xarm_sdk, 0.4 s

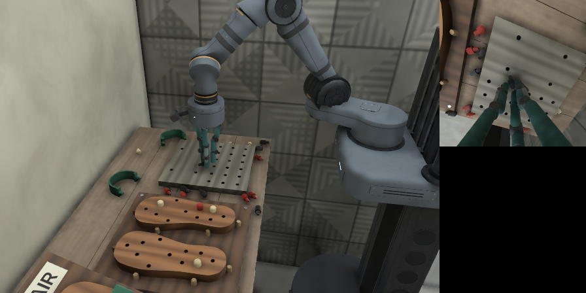R 530 59 37, 0 -1 -100, 88 -47 0, 19. Camera 339 926 648, 15 -83 -54, -98 -17 0
arm.set_servo_cartesian([530.4, 59.4, 37.1, 180.0, 0.5, 62.2])
arm.set_gripper_position(127)

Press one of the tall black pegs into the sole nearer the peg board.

arm.set_servo_cartesian([534.8, 133.7, 65.4, 182.0, 15.8, 87.9])
arm.set_gripper_position(114)
